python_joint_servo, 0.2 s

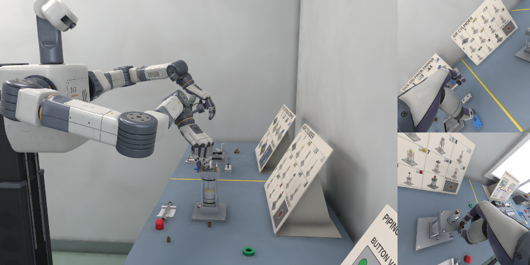R joints 76 14 -81 100 44 -115 112, 537 -24 175, -1 1 -100, 79 -61 -1, 0, tips 14 36 123, 16 56 126, 7 45 63, -10 43 56, -22 42 51. L joints 121 84 -113 117 81 -62 26, 500 369 273, 0 0 -100, -98 17 0, 72, tips 15 -4 124, 23 -90 126, 6 -90 125, -10 -40 66, -21 -39 59. Torso joints 710. Base. Camera 629 -1146 517, -9 98 -20, 100 9 -1
right.servo_j([1.329, 0.239, -1.419, 1.743, 0.766, -2.002, 1.961])
right.gripper.move(0.000)
right.move_thumb(0.014, 0.036, 0.123)
right.move_index(0.016, 0.056, 0.126)
right.move_middle(0.007, 0.045, 0.063)
right.move_ring(-0.010, 0.043, 0.056)
right.move_little(-0.022, 0.042, 0.051)
left.servo_j([2.113, 1.460, -1.965, 2.047, 1.413, -1.081, 0.462])
left.gripper.move(0.072)
left.move_thumb(0.015, -0.004, 0.124)
left.move_index(0.023, -0.090, 0.126)
left.move_middle(0.006, -0.090, 0.125)
left.move_ring(-0.010, -0.040, 0.066)
left.move_little(-0.021, -0.039, 0.059)
torso.move(0.710)
base.move(0.000, 0.000, 0.000)

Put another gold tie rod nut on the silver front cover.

right.servo_j([1.518, 0.114, -1.623, 1.510, 1.147, -2.047, 2.480])
right.move_thumb(0.018, 0.044, 0.121)
right.move_index(0.018, 0.042, 0.121)
right.move_middle(0.007, 0.044, 0.063)
right.move_ring(-0.010, 0.043, 0.055)
left.servo_j([2.115, 1.459, -1.963, 2.042, 1.419, -1.084, 0.457])
left.move_middle(0.006, -0.091, 0.125)
left.move_little(-0.021, -0.039, 0.058)
torso.move(0.708)
